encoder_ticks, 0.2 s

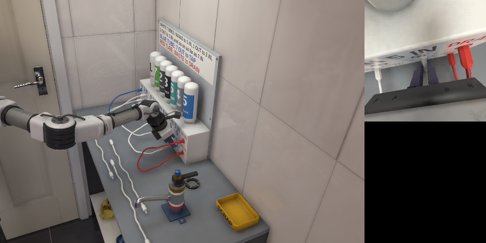R joints 57 88 -97 81 76 -58 29, 910 -163 52, 46 0 -89, 0 -100 0, 12. Torso joints 650. Base. Camera 421 -1169 856, 40 75 -52, 90 -44 5
2692,3055,944,2973,2918,1387,2383,12,650,0,0,2048

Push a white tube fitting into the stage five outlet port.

2695,3056,943,2977,2921,1383,2384,23,650,0,0,2048
